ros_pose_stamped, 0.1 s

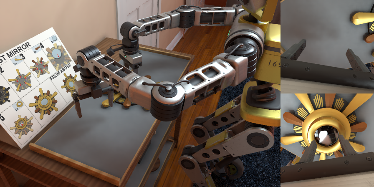R 467 154 863, 0 1 -100, 83 -56 0, 61. L 485 411 874, 0 0 -100, -59 -81 0, 110. Base. Camera 63 972 1457, 32 -73 -60, -91 -40 1
right_pose: {position: {x: 0.4670, y: 0.1537, z: 0.8634}, orientation: {x: -0.882, y: -0.471, z: -0.002, w: 0.002}}
right_gripper: {position: 0.0606}
left_pose: {position: {x: 0.4847, y: 0.4113, z: 0.8744}, orientation: {x: -0.951, y: 0.309, z: -0.002, w: 0.001}}
left_gripper: {position: 0.1098}
base: {forward: 0.0000, left: 0.0000, turn_left: 0.000}

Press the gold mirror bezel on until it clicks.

right_pose: {position: {x: 0.4734, y: 0.1343, z: 0.8634}, orientation: {x: -0.941, y: -0.339, z: 0.001, w: 0.015}}
right_gripper: {position: 0.0356}
left_pose: {position: {x: 0.4849, y: 0.4111, z: 0.8744}, orientation: {x: -0.951, y: 0.309, z: -0.001, w: 0.000}}
